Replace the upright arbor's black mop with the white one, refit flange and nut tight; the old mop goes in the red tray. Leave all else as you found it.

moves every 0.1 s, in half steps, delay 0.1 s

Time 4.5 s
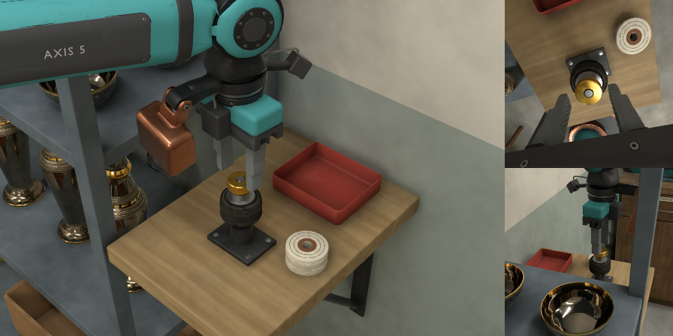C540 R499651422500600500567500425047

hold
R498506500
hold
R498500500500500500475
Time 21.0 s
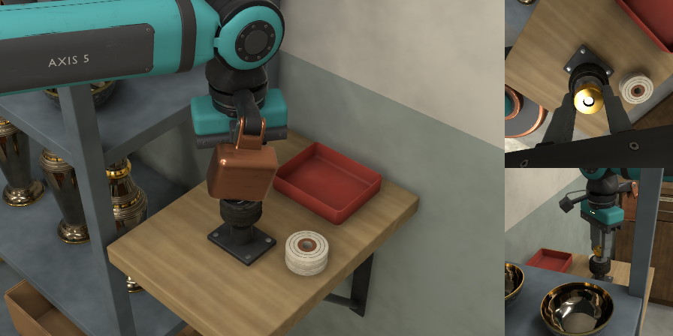C540 R499653422500600500596500528032

R496496500500350500500
R496496500500350500500
R496496500500350500500
R496496500500352500500
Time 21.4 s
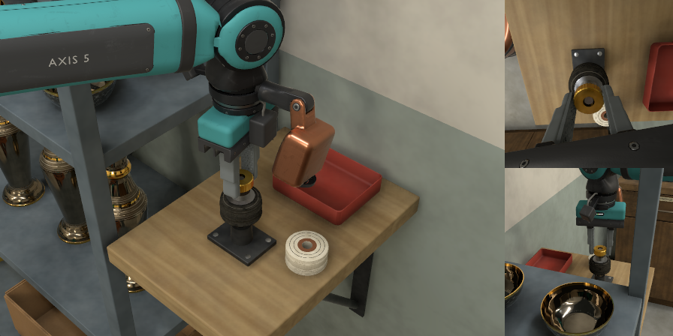C540 R499653422500600500544500590032

R496496500500352500500
R496496500500352500500
R496496500500350500500
R496496500500350500500
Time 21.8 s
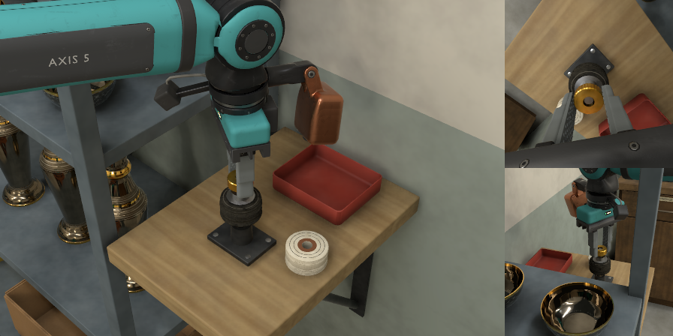C540 R499653422500600500464500593032

R496496500500356500500
R496496500500382500500
R496496498500414500500
R496498498500450500500
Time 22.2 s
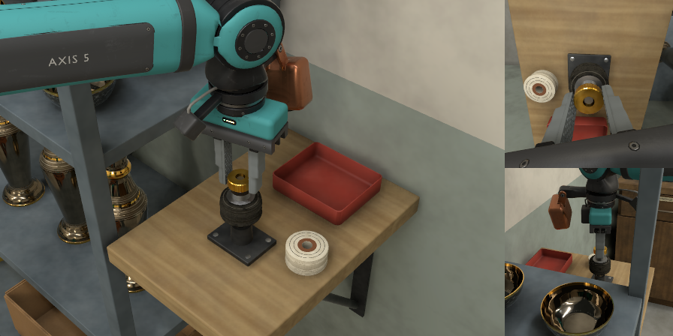C540 R499653422500600500408500539032

hold
hold
hold
hold
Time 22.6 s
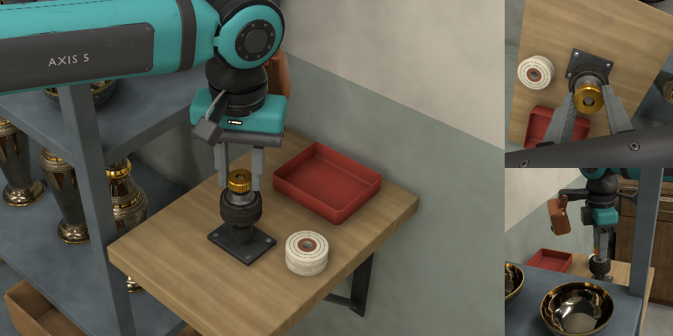C540 R499653422500600500402500518032

R498498500500500500500
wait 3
R498498500500538500510
R496498498500576500509
R496498498500616500500
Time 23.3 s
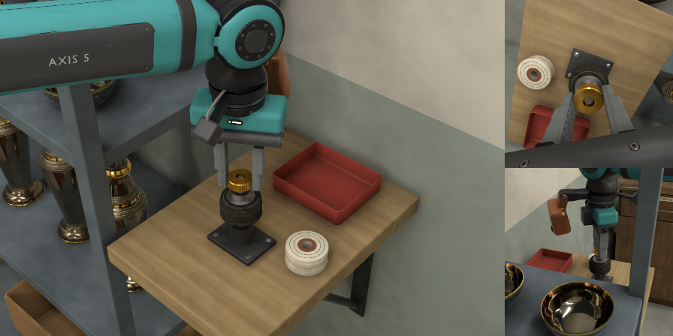C540 R499653422500600500402500520042

R496496498500634500500
R498496500500644500500
R498496500500648500500
R498498500500648500500
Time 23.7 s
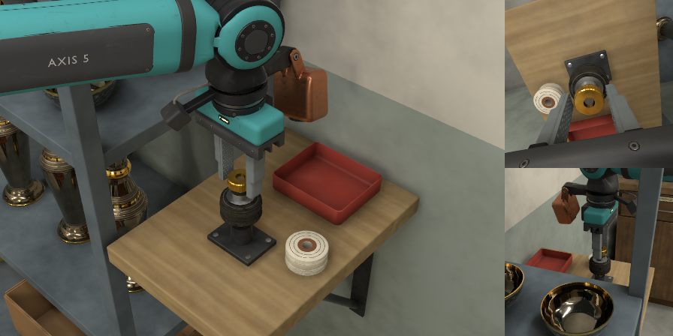C540 R499653422500600500437500578041

R498498500500650500500
R498498500498648500500
R498498500498650500500
R498498500498648500500
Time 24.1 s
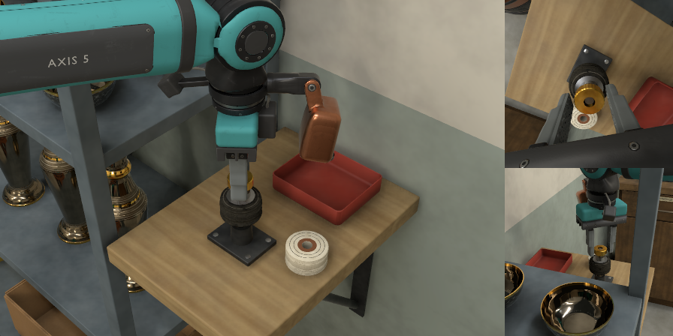C540 R499653422500600501515499599041

R498498500500648500500
R498496500500648500500
R498496500500648500500
R498498500500650500500
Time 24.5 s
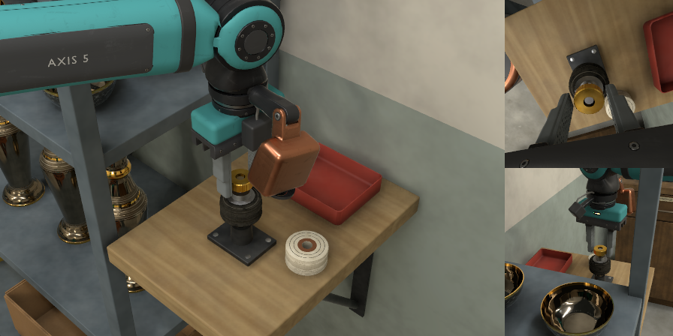C540 R499653422500600500583500555041

R498498500500650500500
R498498500500650500500
R498498500500644502500
R498498500500618502500
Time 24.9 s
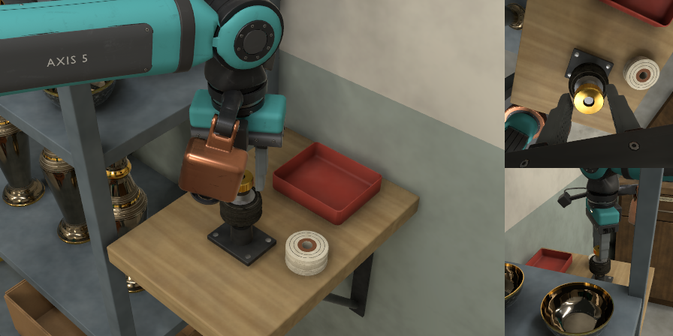C540 R499653422500600500597500475041

R498498500500580500484
R498496500500512500500
R496496500500448500500
R498496500500396500500
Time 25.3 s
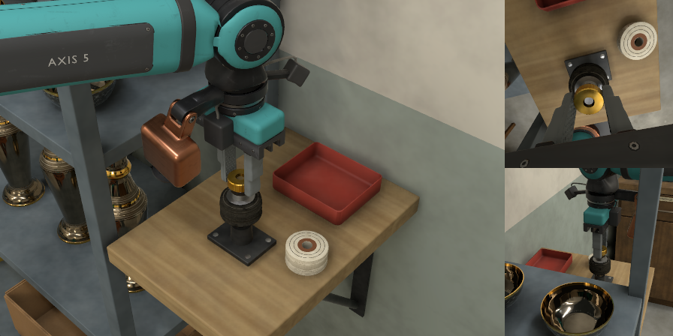C540 R499653422500600500572500430032

R498496500500368500500
R498496500500356500500
R498496500500352500490
R498496500500352500500
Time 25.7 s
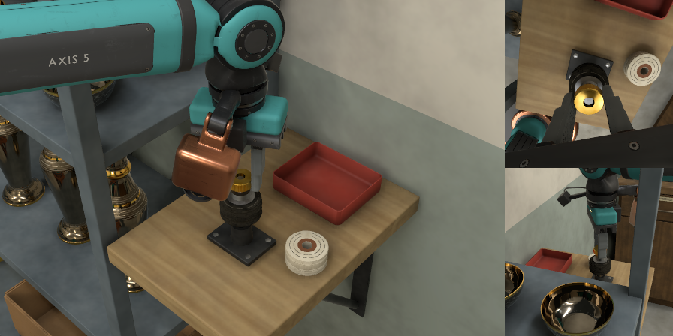C540 R499653422500600500599500487032

R498496500500352500500
R498496500500352500500
R498496500500352500500
R498496500500352500500
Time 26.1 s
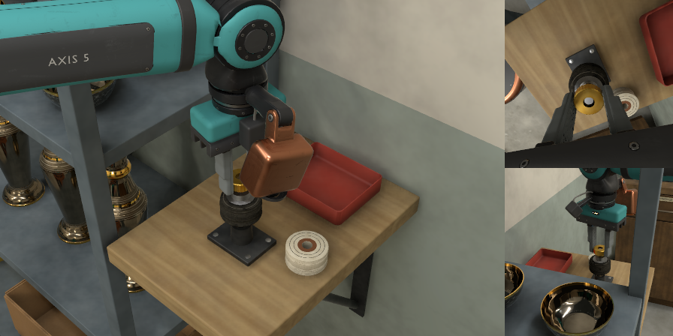C540 R499653422500600500577500564032

R498496500500350500500
R498496500500350500500
R498496500500350500500
R498496500500352500500
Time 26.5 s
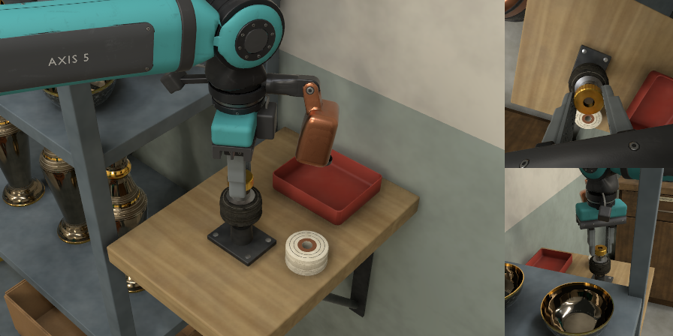C540 R499653422500600500504500600032

R498496500500352500500
R498496500500352500500
R498496500500356500500
R498496500500382500500
